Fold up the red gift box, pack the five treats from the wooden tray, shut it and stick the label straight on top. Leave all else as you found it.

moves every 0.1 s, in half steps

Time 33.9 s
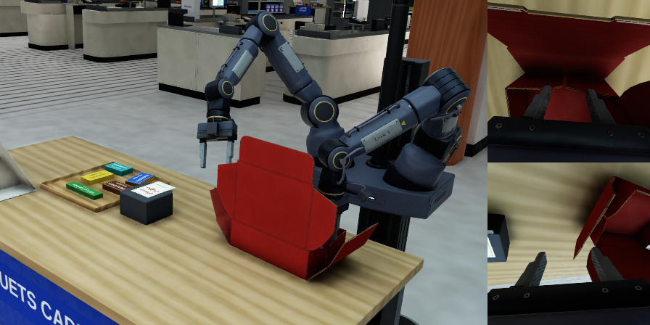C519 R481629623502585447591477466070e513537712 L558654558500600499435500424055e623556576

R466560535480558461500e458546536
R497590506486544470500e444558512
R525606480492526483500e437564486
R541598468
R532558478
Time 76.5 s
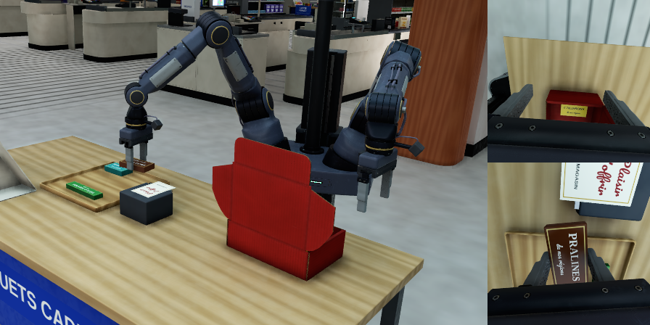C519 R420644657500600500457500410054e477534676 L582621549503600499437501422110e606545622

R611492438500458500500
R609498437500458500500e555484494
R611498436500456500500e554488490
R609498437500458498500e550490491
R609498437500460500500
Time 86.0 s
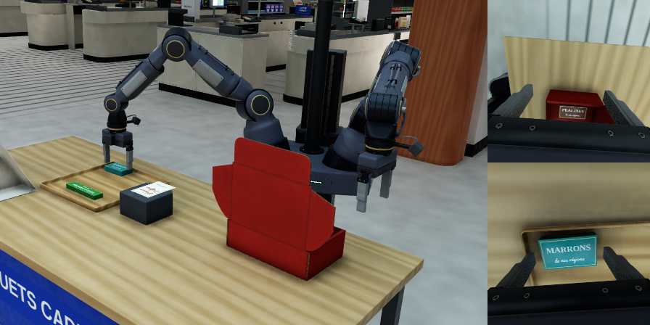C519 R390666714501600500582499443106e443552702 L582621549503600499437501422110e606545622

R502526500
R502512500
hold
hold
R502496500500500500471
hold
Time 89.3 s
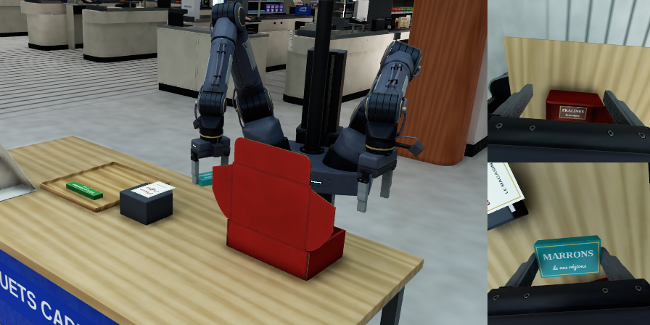C519 R478643631500600500580500560089e487527682 L582621549502600499437501422110e606545622

R589498418498462500500e529522440
R591498417498474498500e538524437
R591498417498486498500
R591498417
R591500419
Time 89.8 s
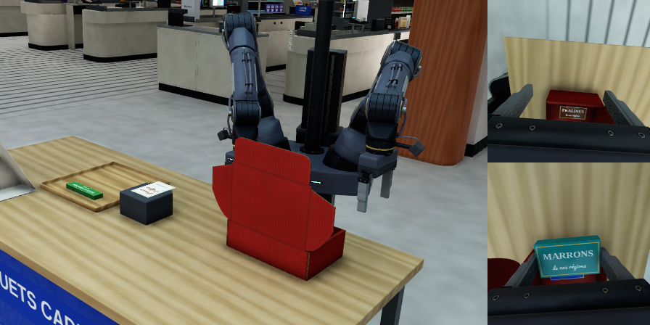C519 R506643605501600500562500578089e497534665 L582621549502600499437501422110e606545622

R587510422
R582518427
R549514457
hold
hold
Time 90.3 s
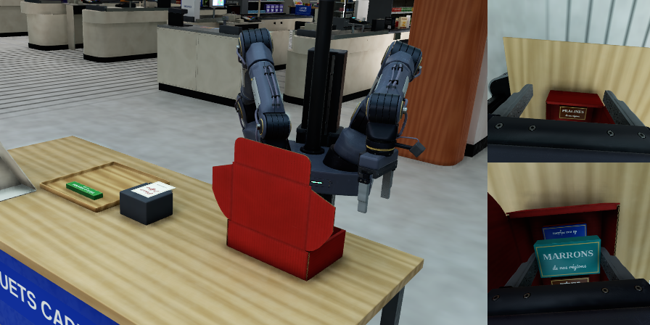C519 R522646590500600500562500578089e507543654 L582621549502600499437501422110e606545622

R497496504
R500504502
R500530502
R498560502
R498574502
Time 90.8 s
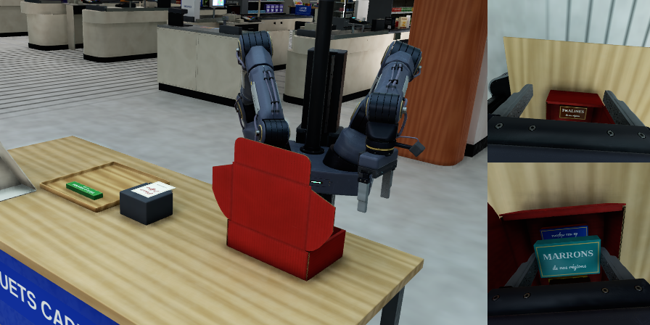C519 R522652590501600500562500578089e508546651 L582621549502600499437501422110e606545622

R500572502
R502554502
R500536502500500500510
R498516502500500500509
hold
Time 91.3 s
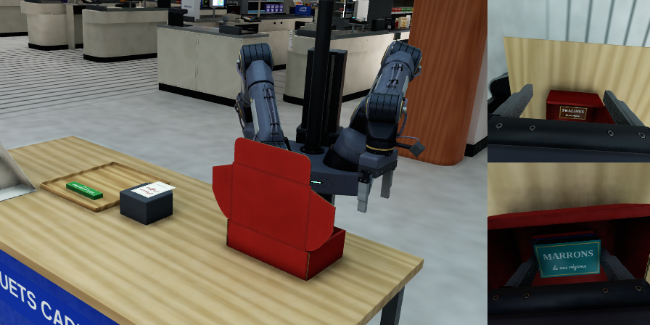C519 R522665590501600500562499578089e508553646 L582621549502600499437501422110e606545622

hold
hold
hold
hold
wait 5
R497444504
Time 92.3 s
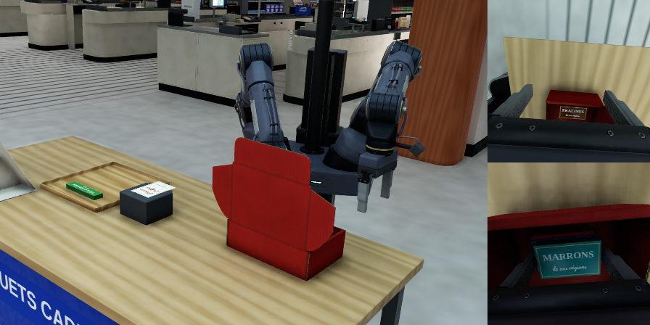C519 R522666590501600500562500578098e508553646 L582621549502600499437501422110e606545622

R493392507
R470390526
R441418546
R415454564
R402486574500500500460
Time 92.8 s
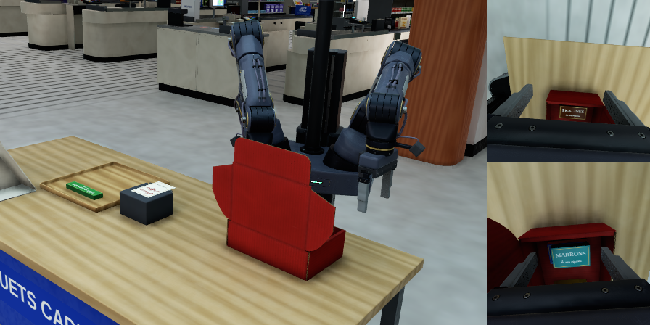C519 R510643599501600500562500578098e499537661 L582621549502600499437501422110e606545622

R397498578500504500460e451470553
R398500576500514500460
R400500572502542500460
R401498566502572500470
R400498558502584500500
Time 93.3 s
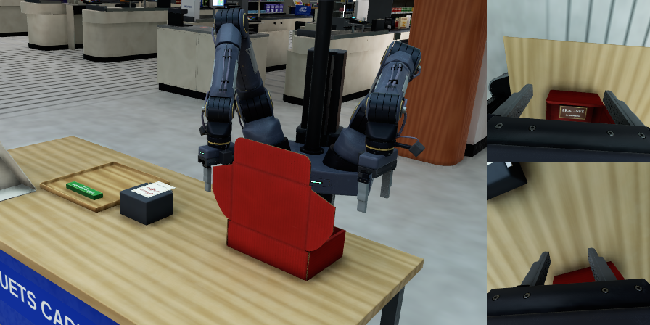C519 R482643619501600500583500555053e488530675 L582621549502600499437501422110e606545622

R399500550500586500500
R394500545500586502500
R392498542502586502500
R394498543502586500500
R394500543500586500500
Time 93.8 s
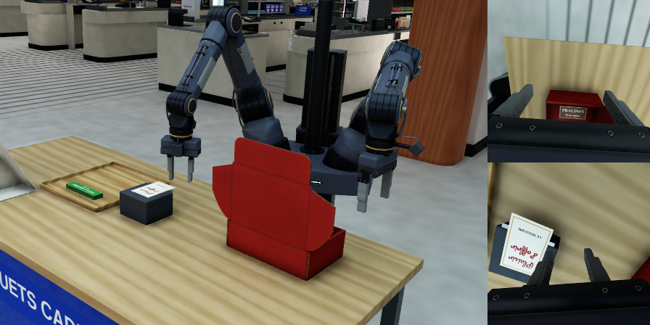C519 R453643631500600500597500476047e482530680 L582621549502600499437501422110e606545622

R394500543500584500500
R394498543500586500500
R394498543500588500500
R394500543500586500500e474528474
R392500542502584502500e470534471
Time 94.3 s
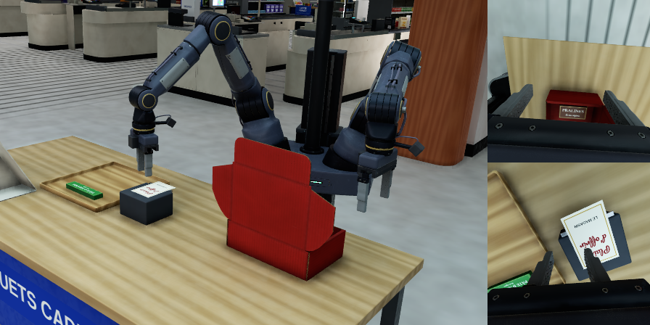C519 R424644642501600500548499412047e474535677 L582621549502600499437501422110e606545622

R395498541502584502500e461540474
R396498543500586500500e457544477
R394500543500586500500
R392500544500586502500
R394500543500582502500
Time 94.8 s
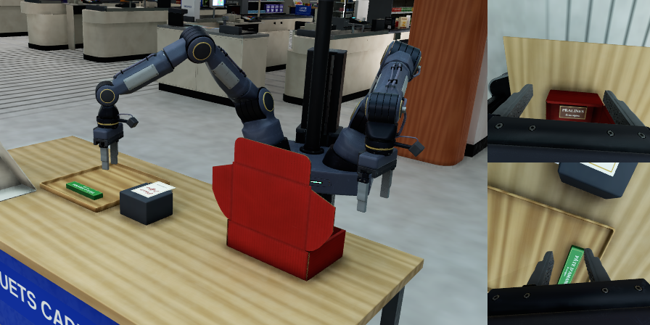C519 R395644654501600500469500405047e462548671 L582621549502600499437501422110e606545622

R394498543500562502500
R394498543500540500500
R437500527500518500500
R480500509
hold
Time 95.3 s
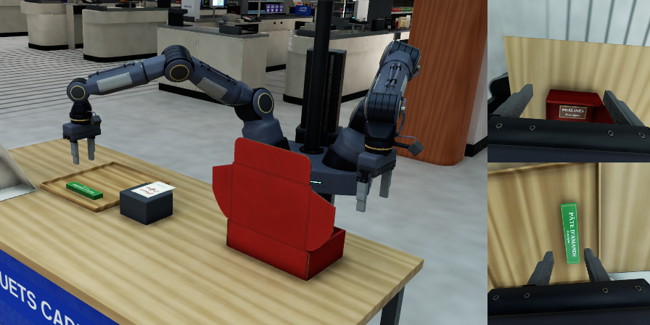C519 R374644662501600500439501421047e448563674 L581621549503600499437501422110e606545622

R504496501
R502502502498500502503
R500528500
R501558496
R501572494
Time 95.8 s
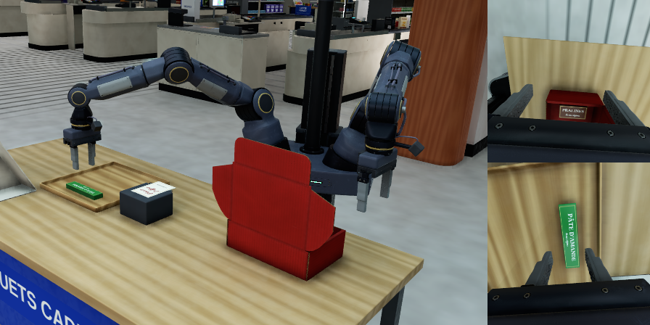C519 R374648662500600499439500421050e447565673 L582621549503600499437501422110e606545622

R499570496
R500566498
R502562500
R502546500
R502528502
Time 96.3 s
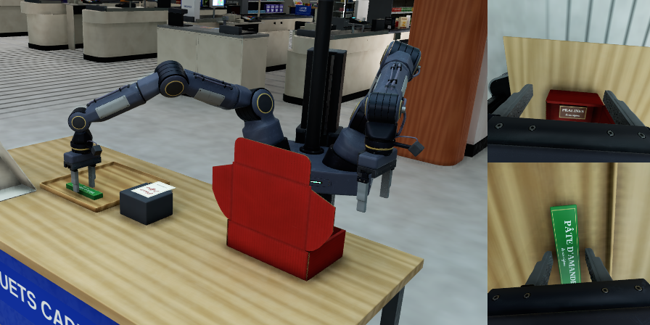C519 R374668660501600500439500421050e443575671 L582621549503600499437501422110e606545622

R502510500
hold
hold
R502498502500500500471
hold
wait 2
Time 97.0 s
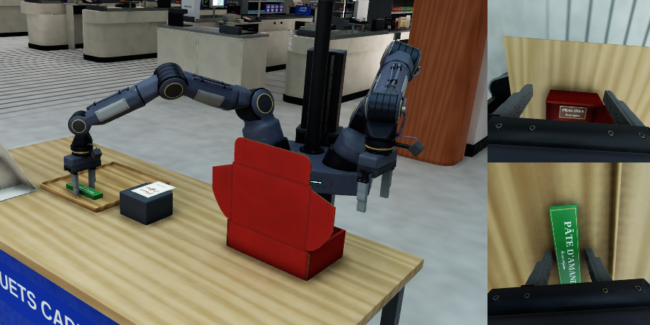C519 R374670661501600500439500421046e443576671 L582621549503600499437501422110e606545622

hold
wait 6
R502496500
R504496499
hold
hold
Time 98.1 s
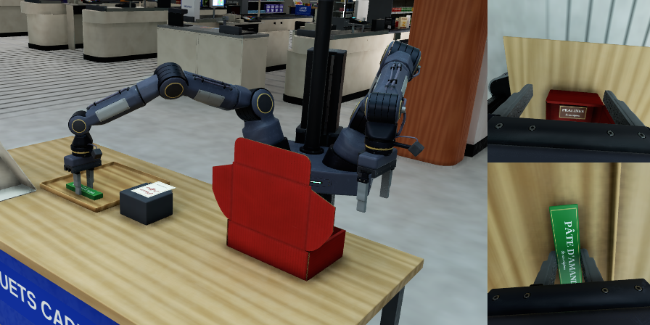C519 R374670660501600500439500421034e443576671 L582621549503600499437501422110e606545622

hold
R519446495e522464489
R540400488500498500500
R564386477500494500500
R583406472502488500500
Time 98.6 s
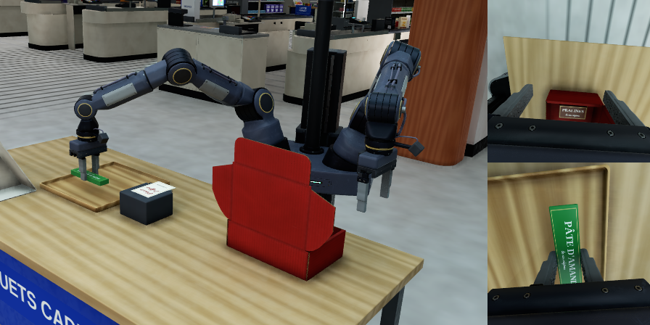C519 R382654657500600499441499419034e452562669 L582621549503600499437501422110e606545622

R598430466502474500500
R613452460500462498500
R619472459500458498500
R619488459500458500500
R624496456500456500500
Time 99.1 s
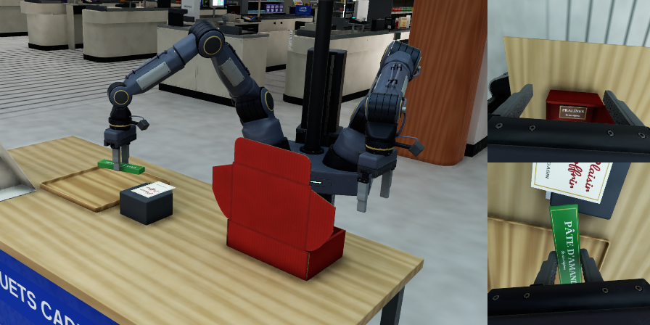C519 R411643646500600499470499405034e472541671 L582621549503600499437501422110e606545622

R622498458500458498500e562466501
R620498457500458498500
R622498458500456500500
R622498458500456500500
R617498459500458500500
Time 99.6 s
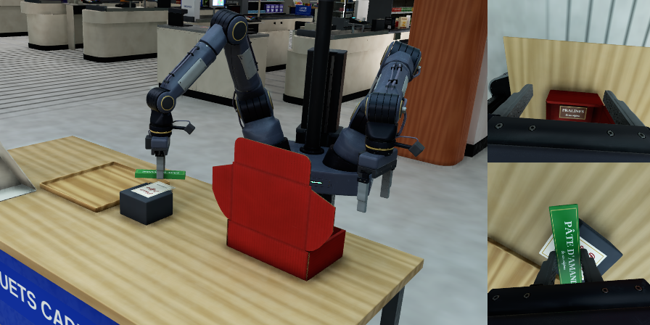C519 R444643634500600500511500401034e488532673 L582621549503600499437501422110e606545622

R622496456500458500500
R620496457500458498500
R620498455500456498500
R614498455500458500500
R611498446500458500500
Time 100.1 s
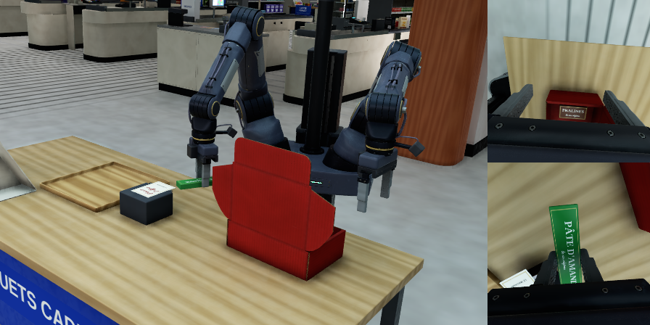C519 R476643621500600500550500413034e502529672 L582621549502600499437501422110e606545622

R609498437500458500500
R606498429500458498500
R600498426498462498500e544526460
R598498424498472500500
R601498422498484500500
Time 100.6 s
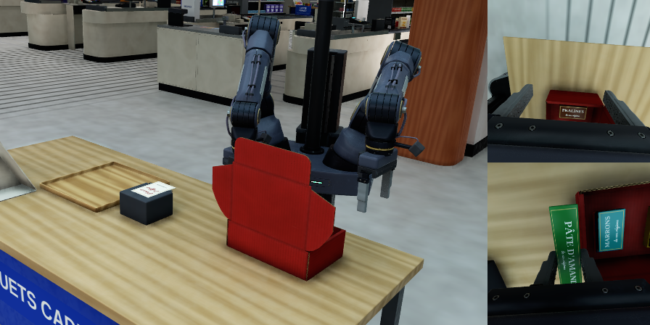C519 R505643601500600500577500436034e515535663 L582621549502600499437501422110e606545622

R598498424
R596500424
R594510425
R585518434
R553514459
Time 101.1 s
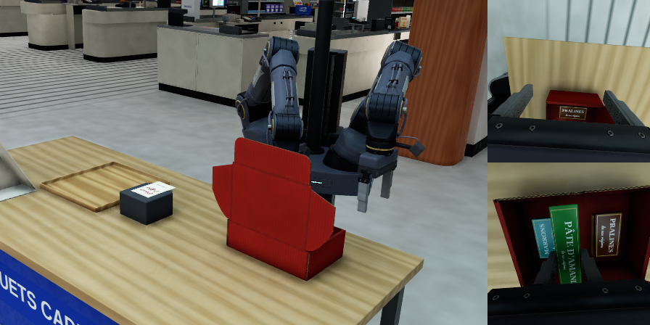C519 R531645580500600500578500438034e528550650 L582621549502600499437501422110e606545622

hold
R500498502
hold
hold
hold
R495498503
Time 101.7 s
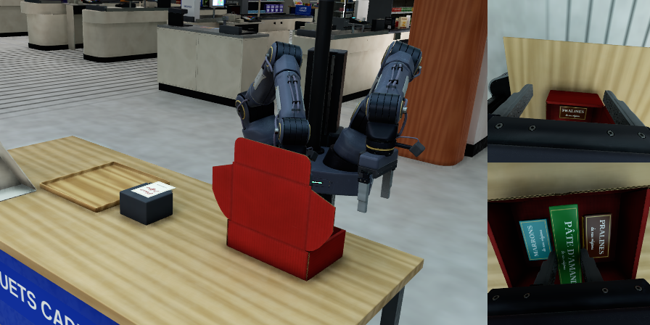C519 R534646579500600500578500438034e529552649 L582621549502600499437501422110e606545622

R493498503
hold
hold
hold
R500536502
R500574502
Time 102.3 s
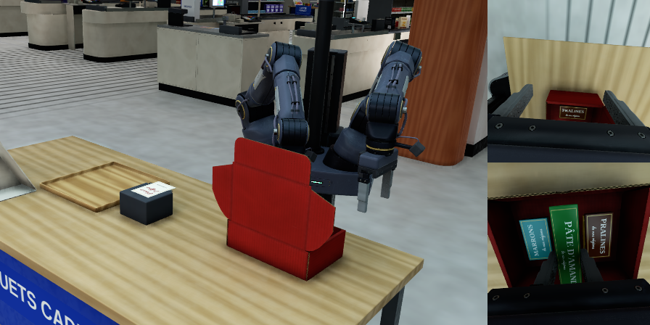C519 R533648579500600500578500438034e529553648 L582621549502600499437501422110e606545622

R500592502
R500582502
R500564502
R500548502500500500510
R500524502500500500509
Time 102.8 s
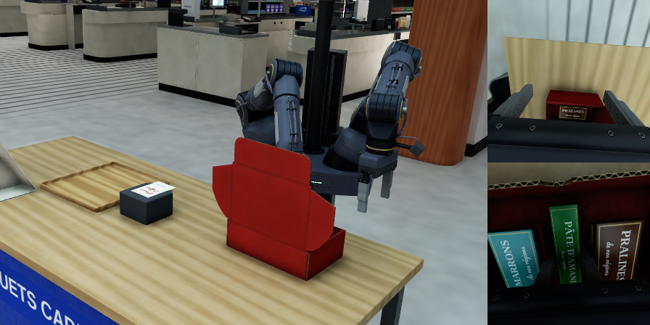C519 R533669578500600500578500438034e530564642 L582621549502600499437501422110e606545622

hold
hold
hold
hold
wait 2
R498448502 L489492519
